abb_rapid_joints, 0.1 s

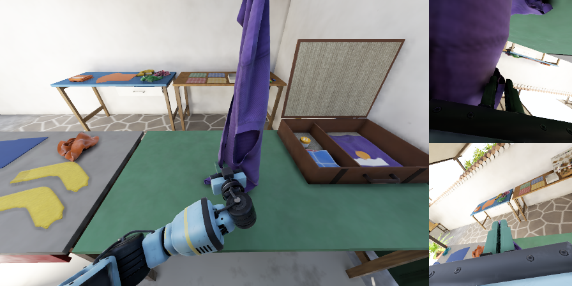R joints 139 33 -62 97 64 -71 -115, 544 -96 1501, 90 40 -17, 34 -89 -32, 3. L joints 58 -2 -68 93 -44 -92 75, 552 -22 965, 95 24 -18, -25 97 -4, 16. Torso joints 455. Base. Head 0 39. Camera 170 0 1382, 78 0 -63, 0 -100 0
T_ROB_R: MoveAbsJ [138.5,33.5,-62.2,97.3,63.6,-70.6,-114.7], vmax, fine, tool0;
T_ROB_R: g_MoveTo 3.1;
T_ROB_L: MoveAbsJ [58.5,-1.7,-68.1,93.0,-43.7,-92.5,75.3], vmax, fine, tool0;
T_ROB_L: g_MoveTo 16.2;
Set_torso [455.1];
Set_base [0.0,0.0,0.0];
Set_head [0.0,38.9];

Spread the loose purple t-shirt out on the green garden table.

T_ROB_R: MoveAbsJ [138.5,33.5,-62.2,97.4,63.6,-70.6,-114.7], vmax, fine, tool0;
T_ROB_R: g_MoveTo 2.6;
T_ROB_L: g_MoveTo 8.2;
Set_base [0.0,-0.1,0.0];
